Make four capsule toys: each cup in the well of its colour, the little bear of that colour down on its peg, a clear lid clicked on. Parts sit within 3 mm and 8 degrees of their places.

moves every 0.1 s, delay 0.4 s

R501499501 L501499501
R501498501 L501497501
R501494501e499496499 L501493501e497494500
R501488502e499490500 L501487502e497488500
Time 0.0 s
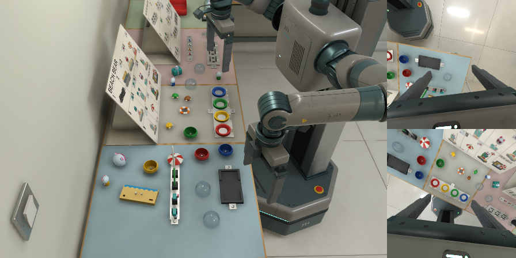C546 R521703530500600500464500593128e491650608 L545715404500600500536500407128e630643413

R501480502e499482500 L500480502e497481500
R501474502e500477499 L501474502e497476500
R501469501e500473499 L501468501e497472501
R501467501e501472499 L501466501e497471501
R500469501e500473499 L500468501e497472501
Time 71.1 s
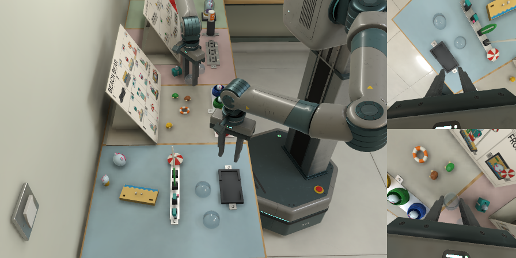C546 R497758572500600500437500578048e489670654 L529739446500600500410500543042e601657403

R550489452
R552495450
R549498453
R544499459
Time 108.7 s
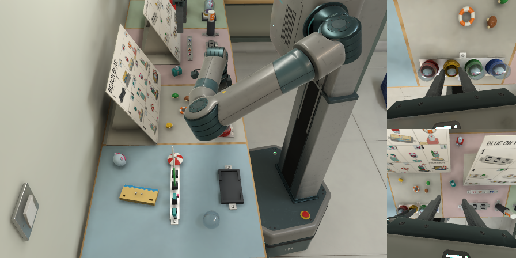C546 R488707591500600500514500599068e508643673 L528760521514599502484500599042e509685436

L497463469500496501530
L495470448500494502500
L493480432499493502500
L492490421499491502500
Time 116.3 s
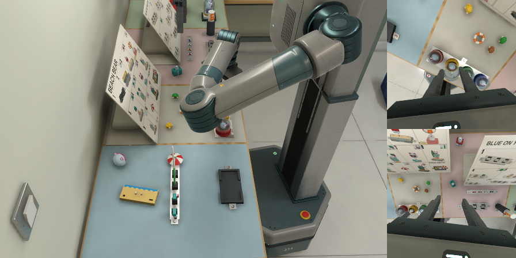C546 R488707591500600500514500599068e507643673 L528745521500600499437500578048e506681440

hold
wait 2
L501499498
hold
hold
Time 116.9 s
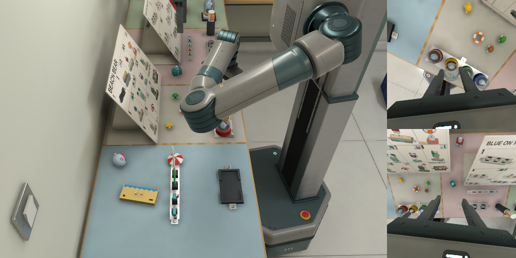C546 R488707591500600500514500599068e508643673 L528745521500600500437500578048e506681440

hold
L502509500
L502519500
L502529500
L501532499
L501528499
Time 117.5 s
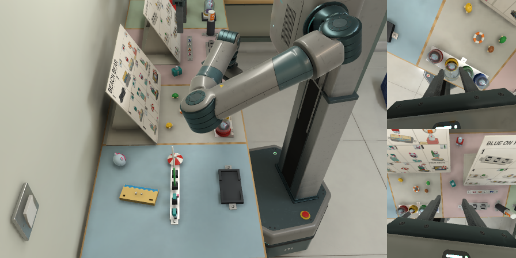C546 R488707591500600500514500599068e508643673 L528745521500600500437500578048e507681439

L501522499
L501515499
L501511499
L501510499500500500504
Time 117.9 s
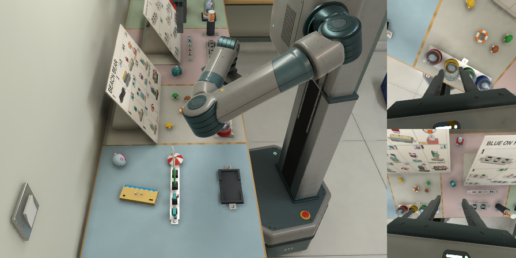C546 R488707591500600500514500599068e508643673 L529753521500600500437500578048e509686439

L501510500
L501510499
L501511499
L501511499500500500490
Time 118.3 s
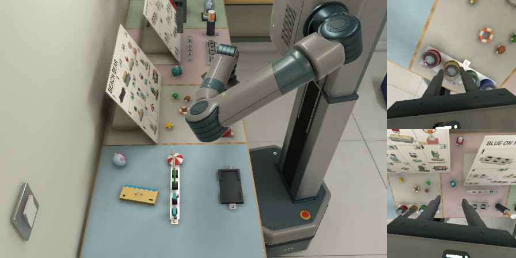C546 R488707591500600500514500599068e508643673 L529760521500600500437500578052e511690438

hold
hold
hold
hold
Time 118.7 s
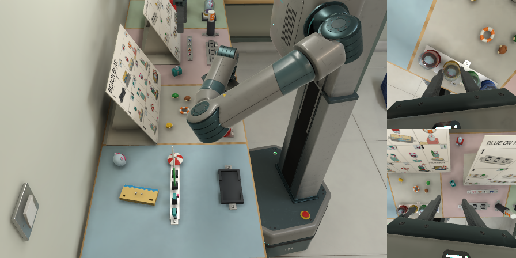C546 R488707591500600500514500599068e508643673 L529761521500600500437500578053e511691439

L501504498
L501500498500500500515
L501499498
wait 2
L502498500
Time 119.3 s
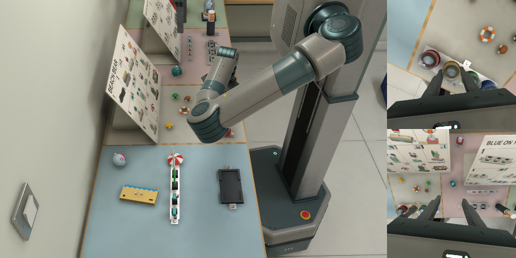C546 R488707591500600500514500599068e507643673 L529762521500600500437500578053e511691439

hold
hold
hold
L501488499
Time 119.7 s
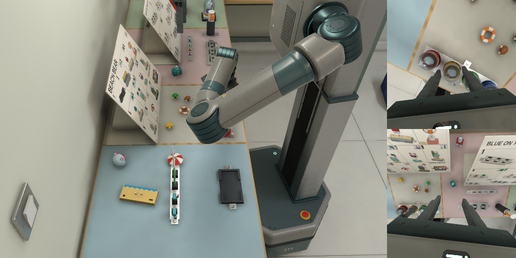C546 R488707591500600500514500599068e508643673 L529762521500600500437500578068e511691438

L501474499
L501454499
L501440500
L501432500
L502433499
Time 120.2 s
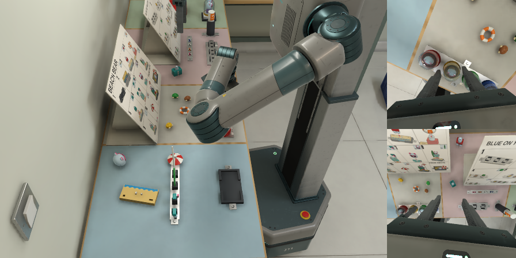C546 R488707591500600500514500599068e508643673 L529760521500600500437500578068e510689439

L502443499
L502457499
L501474499
hold
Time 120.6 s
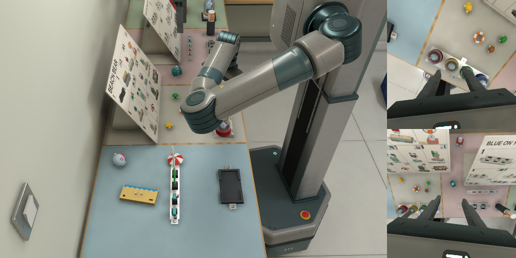C546 R488707591500600500514500599068e508643673 L528744521500600500437500578068e506680440

hold
hold
hold
hold
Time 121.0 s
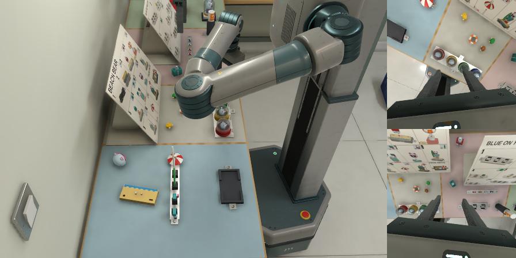C546 R488707591500600500514500599068e507643673 L528728521500600500437500578068e502668441

hold
hold
hold
hold
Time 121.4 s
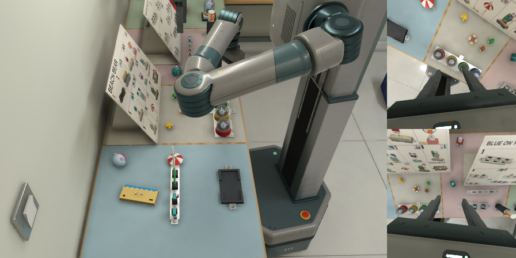C546 R488707591500600500514500599068e507643673 L528727521500600500437500578068e502668441

hold
hold
hold
hold
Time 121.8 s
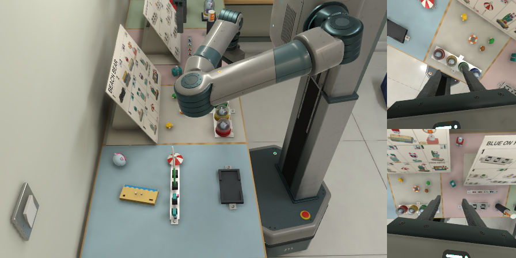C546 R488707591500600500514500599068e508643673 L528727521500600500437500578068e502668441

done
